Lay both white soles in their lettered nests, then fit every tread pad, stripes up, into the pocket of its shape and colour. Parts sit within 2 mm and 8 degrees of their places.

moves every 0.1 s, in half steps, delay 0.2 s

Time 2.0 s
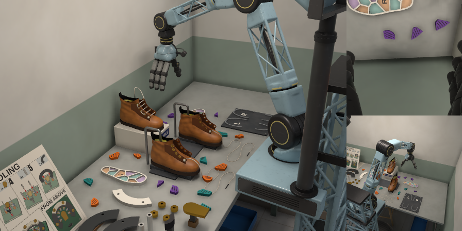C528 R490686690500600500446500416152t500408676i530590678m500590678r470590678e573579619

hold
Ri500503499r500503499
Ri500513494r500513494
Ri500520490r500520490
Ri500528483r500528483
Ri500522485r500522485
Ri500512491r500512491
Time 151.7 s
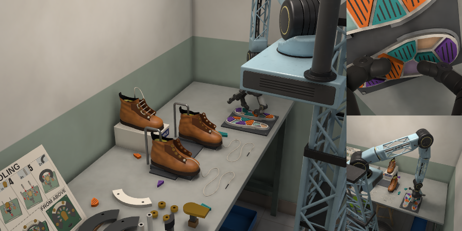C528 R592734695497600504437495578037t500469657i530624657m500529660r470625657e599549690

R505506504
R505508504
R505508504t500499502
R504510503
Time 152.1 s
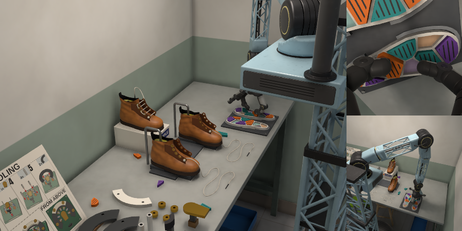C528 R593734696497600503437495578036t500470656i530624657m500529660r470625657e599549690

Rt500498503
R501504502
R499496503t500497504
R500484500t500496504
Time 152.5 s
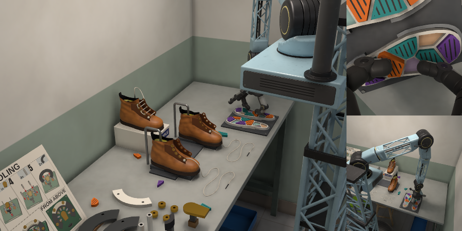C528 R594734696497600503437496578035t500471656i530624657m500529660r470625657e599549690

R500476500
R502478499t500499500
R500484500t500501499
Rt500501498
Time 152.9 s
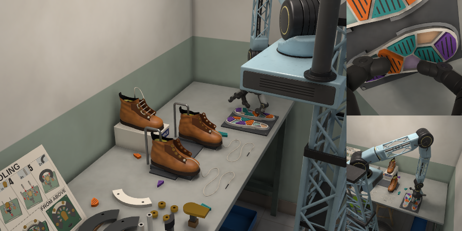C528 R594731696497600504437495578038t500467660i530624657m500529660r470625657e600546689

Rt500501499
Rt500501499
hold
R501500497
R501500490
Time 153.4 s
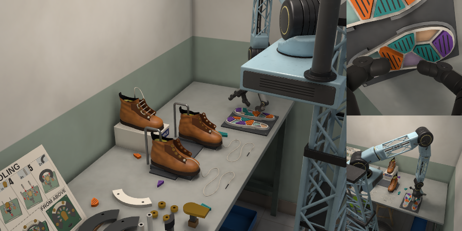C528 R594730696497600504437495578037t500468658i530624657m500529660r470625657e600545688

R505500479
R508504468
R509508458
R509514458
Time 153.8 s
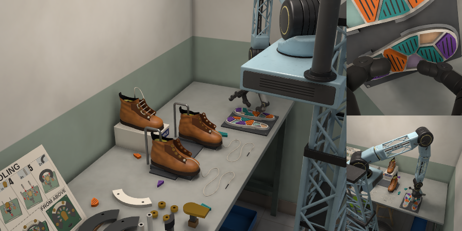C528 R595730692497600504437495578037t500469658i530624657m500529660r470625657e601545688

R508518461
R506520474
R503520485
R501516493
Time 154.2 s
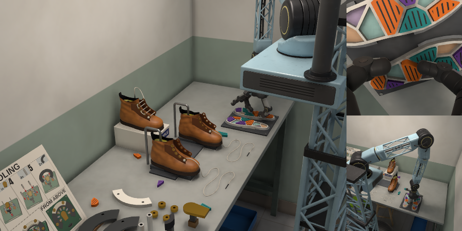C528 R596733685497600504437495578037t500469658i530624657m500529660r470625657e602549690

R502510499
R504504503
R505502502
R506500503
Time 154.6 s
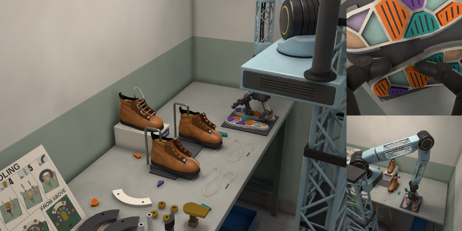C528 R597736684497600504437495578037t500469658i530624657m500529660r470625657e602551691

R508500502
R508500502
R506500503
R504500503
